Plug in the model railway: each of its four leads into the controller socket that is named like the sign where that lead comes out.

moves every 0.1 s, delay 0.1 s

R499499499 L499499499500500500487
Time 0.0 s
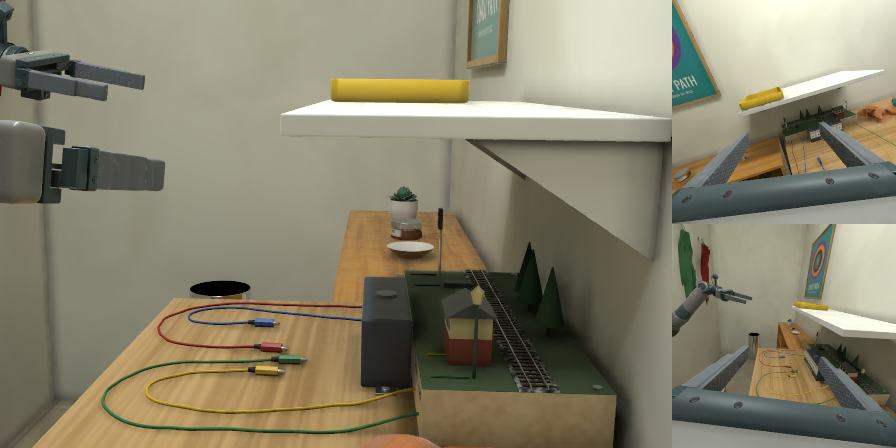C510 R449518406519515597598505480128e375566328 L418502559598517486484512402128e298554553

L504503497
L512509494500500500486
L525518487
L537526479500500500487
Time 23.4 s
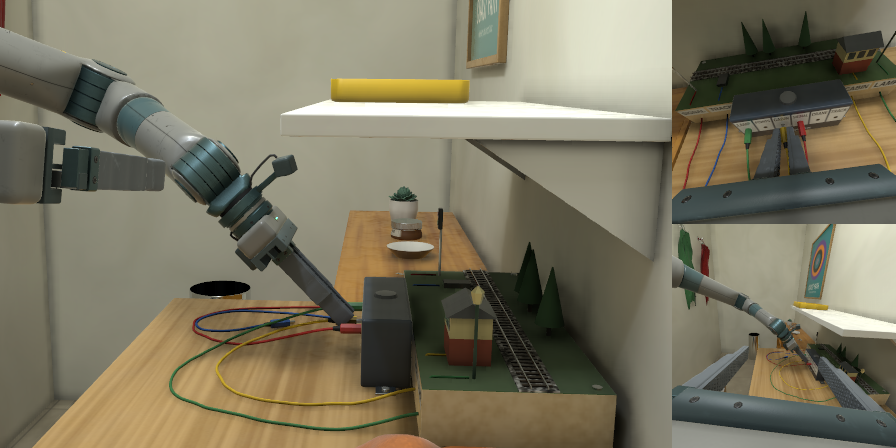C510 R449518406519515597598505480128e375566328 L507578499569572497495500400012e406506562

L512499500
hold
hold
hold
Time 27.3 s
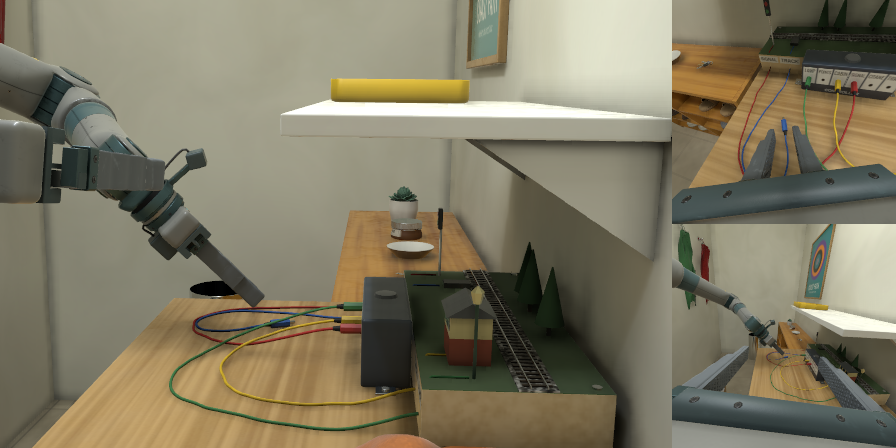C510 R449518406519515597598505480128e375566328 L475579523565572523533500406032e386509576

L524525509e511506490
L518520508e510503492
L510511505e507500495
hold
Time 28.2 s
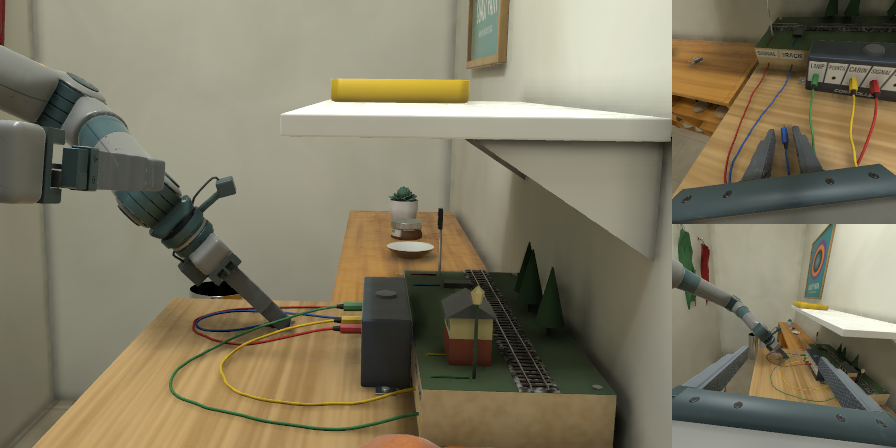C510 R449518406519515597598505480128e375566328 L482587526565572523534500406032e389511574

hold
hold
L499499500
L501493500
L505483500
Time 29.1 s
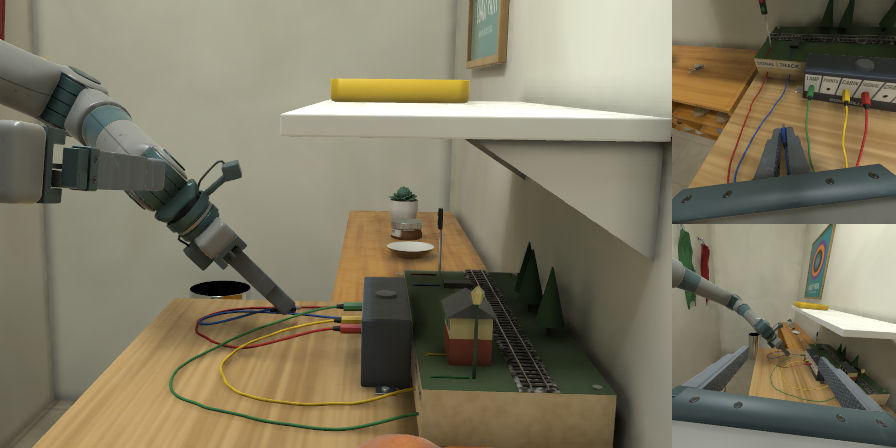C510 R449518406519515597598505480128e375566328 L486577523566572522531500405012e393505573

L511482435500516500500e528496479
L507492426500518500500e529502475
L505496423500519500500e529505471
L504498422500519500500e529505470
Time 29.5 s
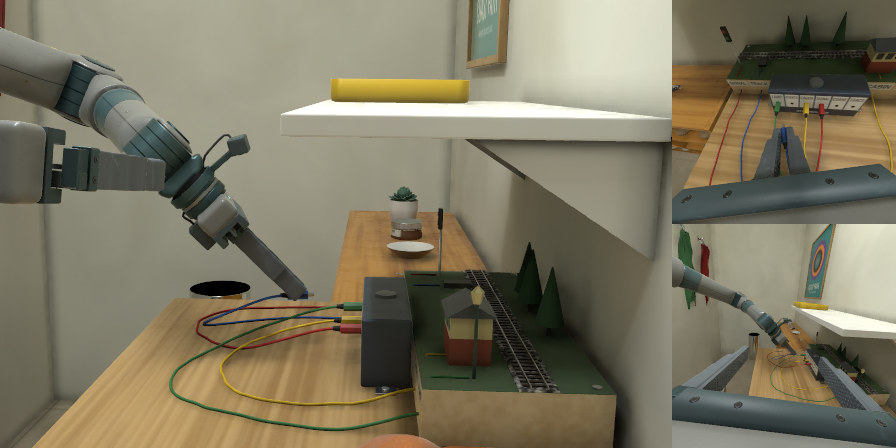C510 R449518406519515597598505480128e375566328 L490571503568572510514500401012e402505566

L506502426500517500500e529508466
L510508432500512499500e529511462
L513514448500508499500
L514517467
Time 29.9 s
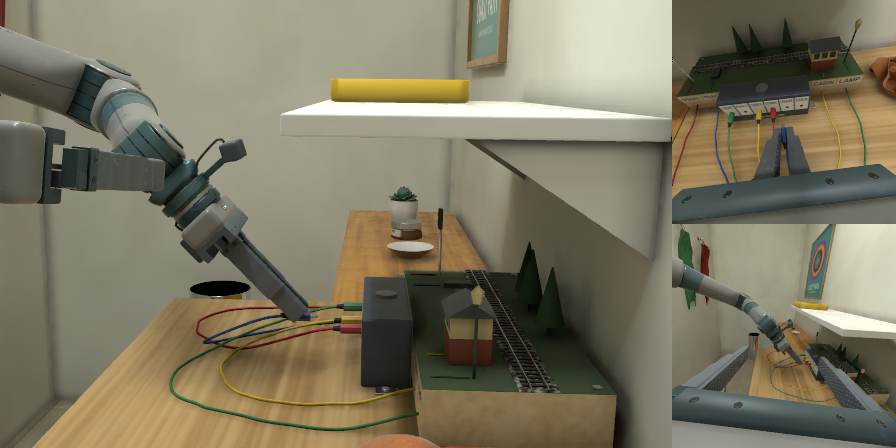C510 R449518406519515597598505480128e375566328 L492573480569572498497501400012e411508554

L511515484
L507509495
L502504499499500500500
hold
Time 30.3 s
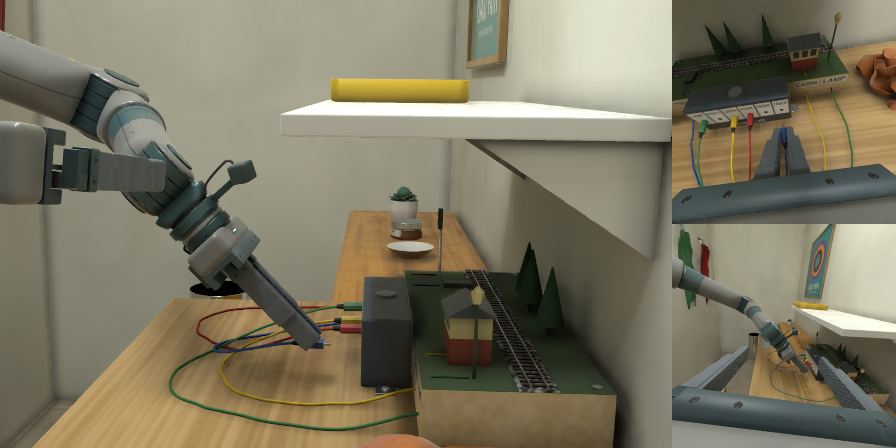C510 R449518406519515597598505480128e375566328 L496578474569572497495501400012e413510550

hold
L499499500
L500499500
L507499500
L514499500500500499500
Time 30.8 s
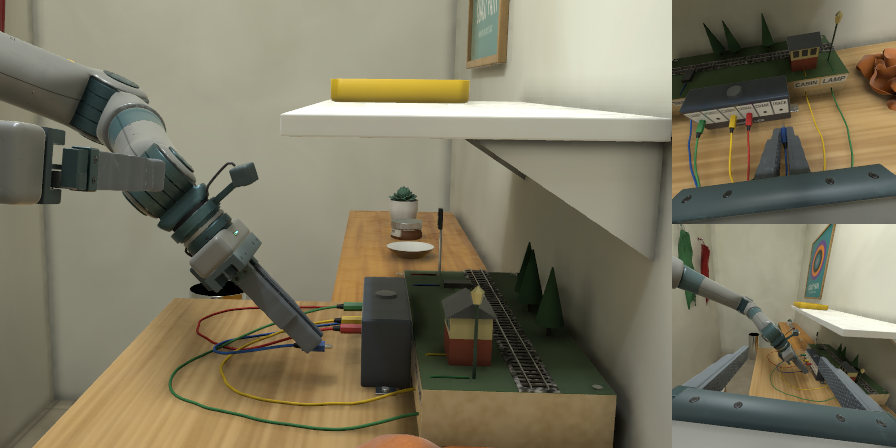C510 R449518406519515597598505480128e375566328 L496578473569572496495500400012e413510550

L521498500
L523498499
L521498499
L518498499e509496490
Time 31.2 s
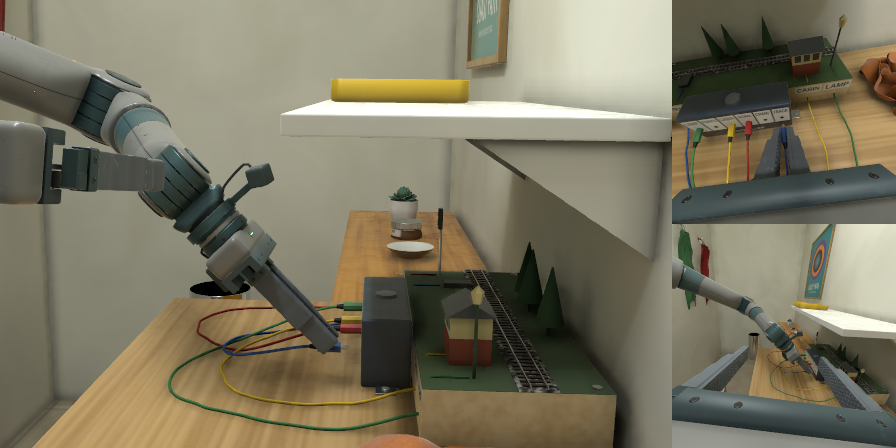C510 R449518406519515597598505480128e375566328 L503578473570572497495500400012e415510547

L515499500e508496491
L513498500
L512498500
hold
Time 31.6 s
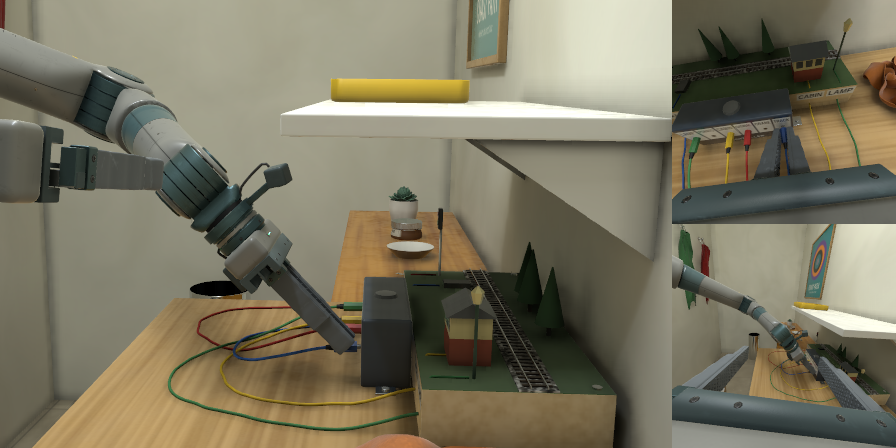C510 R449518406519515597598505480128e375566328 L506578473569573497495500400012e417509545

hold
hold
L501499500500500499500
L498500500500500500500
L497500500
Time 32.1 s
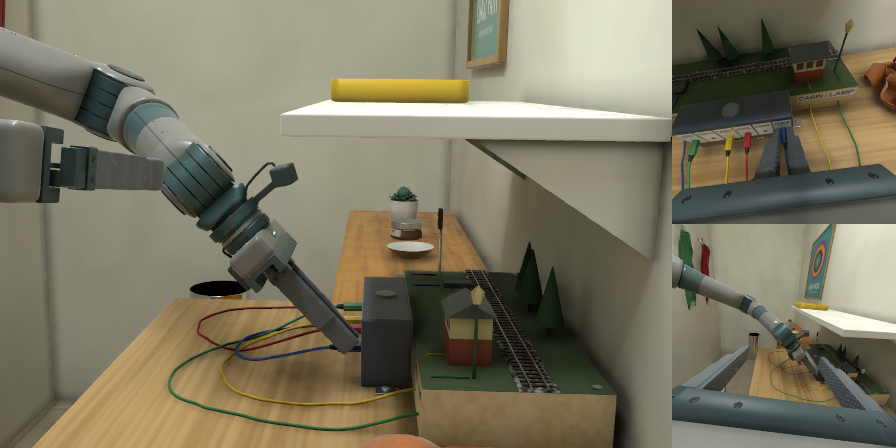C510 R449518406519515597598505480128e375566328 L507578473568573497495500400012e417508545

hold
hold
hold
L498500500500500500511
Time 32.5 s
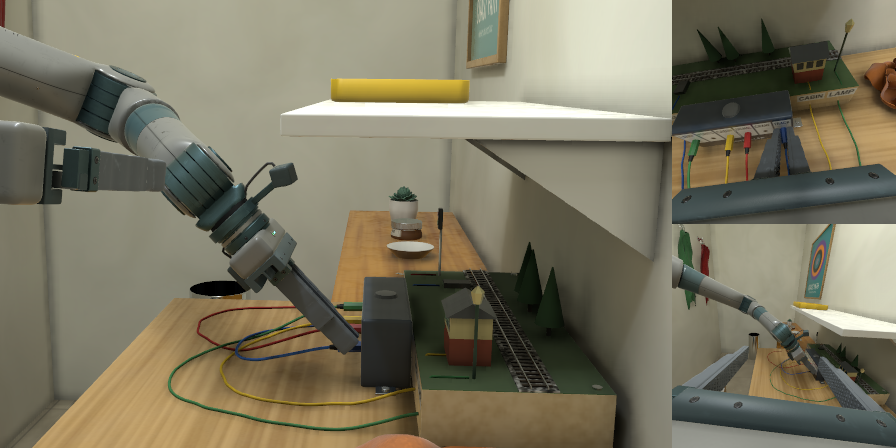C510 R449518406519515597598505480128e375566328 L507578473569573497495500400012e417509545

hold
L498499500
hold
L495494500
L487486501
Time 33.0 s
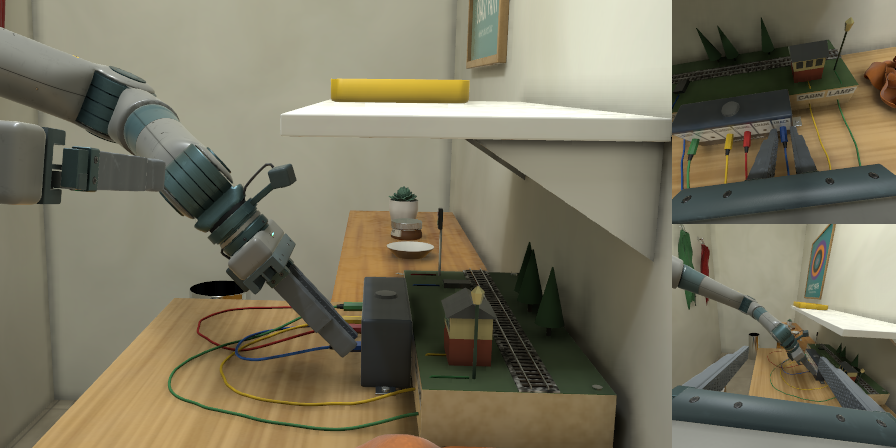C510 R449518406519515597598505480128e375566328 L506578473568573497495500400023e417509545

L476474501
L463462502e493482521
L454455503e492478523
L450453503e492477523
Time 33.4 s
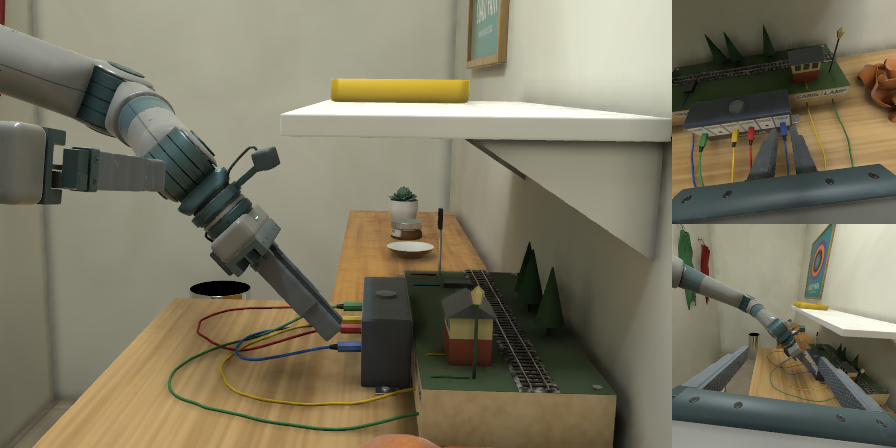C510 R449518406519515597598505480128e375566328 L498570473569573497495500400023e415504551

L453460502500500501540
L462468502500500501540
L474479501501500501540
L485488501501500500540
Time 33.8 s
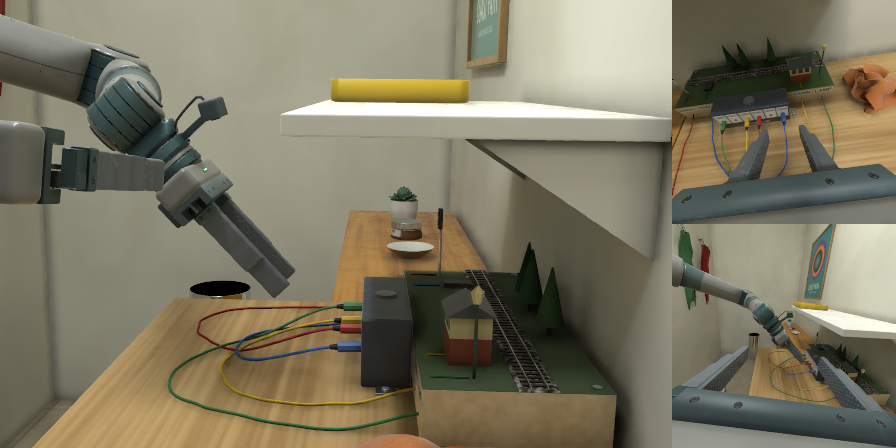C510 R449518406519515597598505480128e375566328 L484557474569573496495500400064e412499557

L493495501500500500540
L497498501500500500525
hold
hold
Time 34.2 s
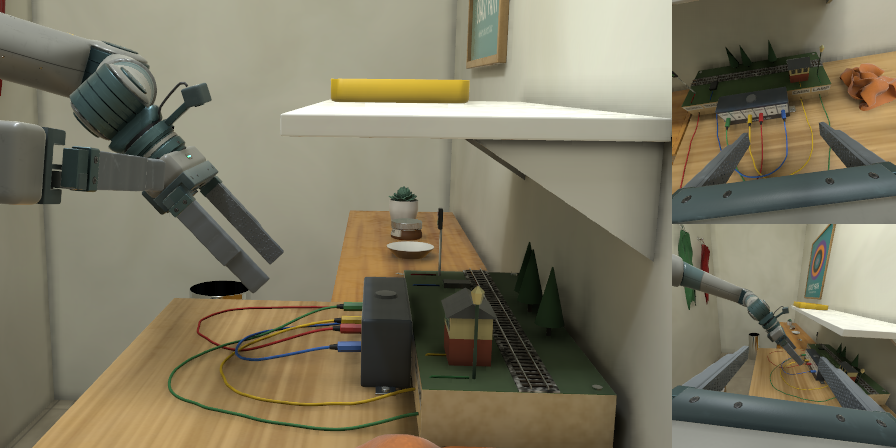C510 R449518406519515597598505480128e375566328 L482556474568573497495500400128e412499557

hold
hold
hold
L499499500
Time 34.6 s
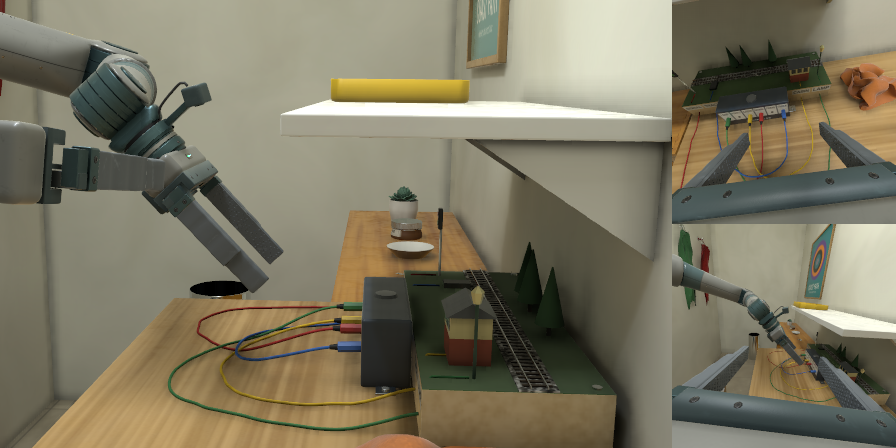C510 R449518406519515597598505480128e375566328 L482556474568573497495500400128e412499557

hold
hold
hold
hold
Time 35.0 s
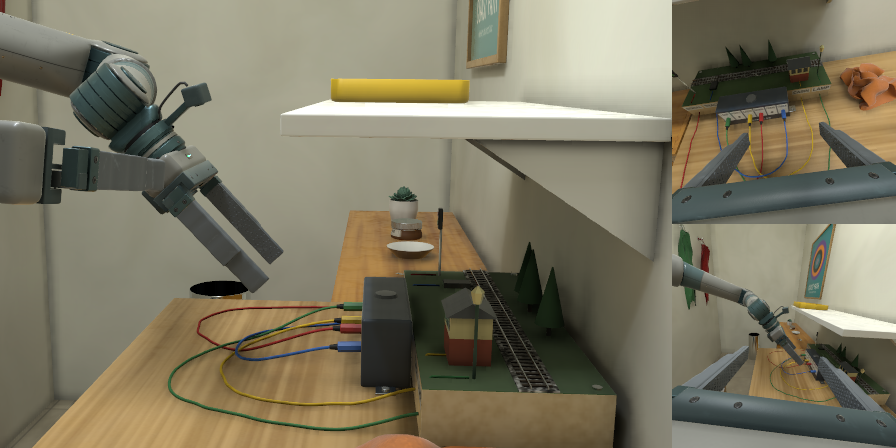C510 R449518406519515597598505480128e375566328 L482556474568573497495500400128e412499557

done
